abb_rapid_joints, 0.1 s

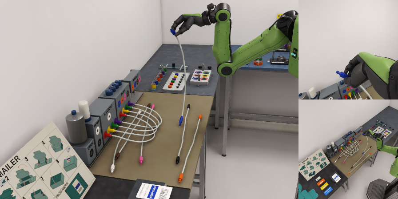R joints 43 24 134 -110 70, 555 -282 1357, 77 19 -61, 43 -86 27, 8, tips 14 35 124, 24 58 125, 7 56 125, -10 42 56. Torso joints 829. Base. Camera 814 1140 1720, -8 -90 -43, -99 11 -6
MoveAbsJ [43.1,23.9,134.0,-109.7,70.0], vmax, fine, tool0;
g_MoveTo 7.5;
Set_thumb [14.1,34.6,124.1];
Set_index [24.5,57.8,125.4];
Set_middle [6.8,56.5,125.0];
Set_ring [-9.9,42.5,56.0];
Set_torso [828.5];
Set_base [0.0,0.0,0.0];

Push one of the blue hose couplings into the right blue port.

MoveAbsJ [43.1,23.8,133.4,-109.2,69.9], vmax, fine, tool0;
g_MoveTo 0.0;
Set_thumb [17.9,59.8,113.7];
Set_index [21.6,44.8,120.2];
Set_middle [5.6,45.2,119.1];
Set_ring [-9.9,42.1,56.5];
Set_base [37.7,-0.1,-0.6];
